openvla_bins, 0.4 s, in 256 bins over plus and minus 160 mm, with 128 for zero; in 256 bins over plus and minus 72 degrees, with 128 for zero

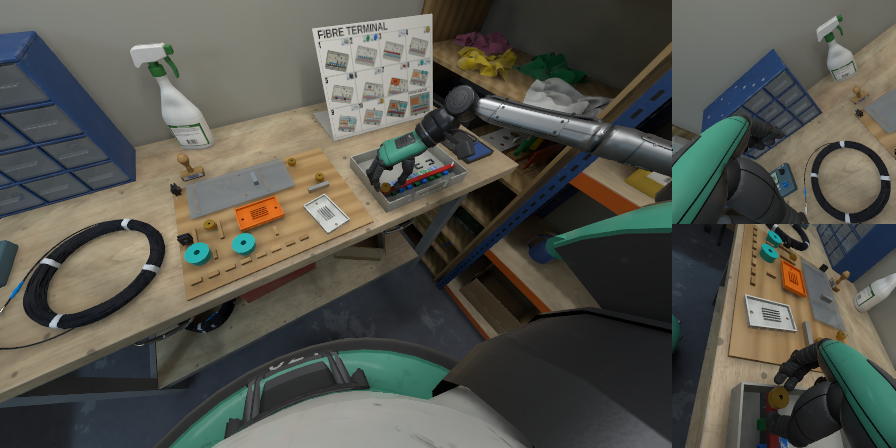R 131 -99 567, -2 57 82, -100 0 -3, 31, tips 15 24 124, 23 70 126, 6 70 125, -10 40 65, -22 40 57. L -463 -78 121, -1 57 82, 45 73 -50, 96, tips 15 12 123, 21 -106 124, 4 -106 125, -13 -107 122, -28 -104 102. Base. Head -18 52. Camera 1364, 2 -57 -82

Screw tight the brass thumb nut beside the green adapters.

129 127 129 130 82 63 80 128 129 128 128 127 128 128 128 128 128 128 128 128 128 129 128 128 128 128 128 128 255 128 128 128 128 128 128 128 128 128 128 128 128 128 128 128 128 128 128 128 128
